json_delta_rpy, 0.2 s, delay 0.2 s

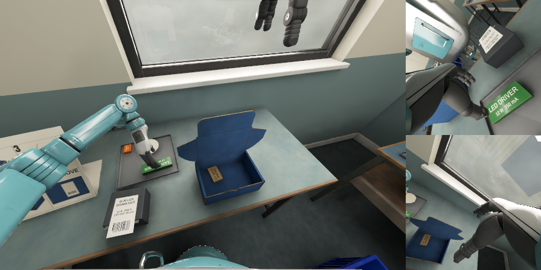R 397 -108 544, 0 0 -100, 100 0 0, 96, tips 15 -12 123, 21 106 124, 4 106 125. L 457 200 113, 9 -23 -97, 91 41 -1, 71, tips 15 -4 124, 22 -90 125, 4 -90 125. Base. Head 0 46. Camera 137 0 577, 69 0 -72, 0 -100 0

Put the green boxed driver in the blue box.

{"left": {"position": {"x": 1.3, "y": 1.2, "z": -1.9}}}
